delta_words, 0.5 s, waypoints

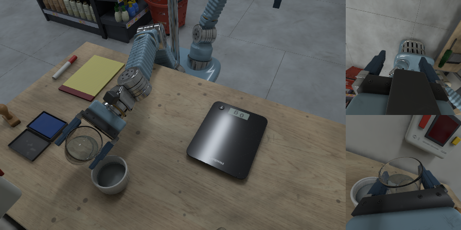R -249 460 264, -55 16 -82, -73 -56 39, 81. L 462 530 1077, 0 100 0, -49 0 -87, 94. Camera 1471, -4 78 62, 100 6 0

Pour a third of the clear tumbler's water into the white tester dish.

R right 50 up 20 away 70 tipnear 7 ccw 1 tipright 16 close 10 L down 1 away 1 tipaway 0
